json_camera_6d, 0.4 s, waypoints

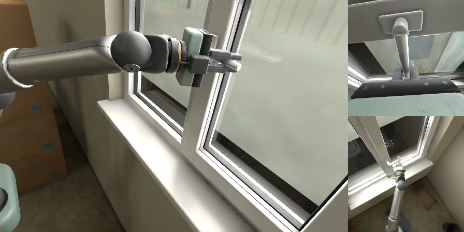R 132 -119 448, 96 2 27, 17 -82 -54, 17. Camera 1591, 13 -83 -54
{"arm": {"position": [0.132, -0.119, 0.448], "rotation": [-0.207, -0.566, 0.798, 0.168, -0.824, -0.541], "gripper": 0.017}}

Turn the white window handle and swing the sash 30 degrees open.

{"arm": {"position": [0.103, -0.107, 0.421], "rotation": [-0.334, -0.552, 0.764, 0.137, -0.831, -0.540], "gripper": 0.000}}
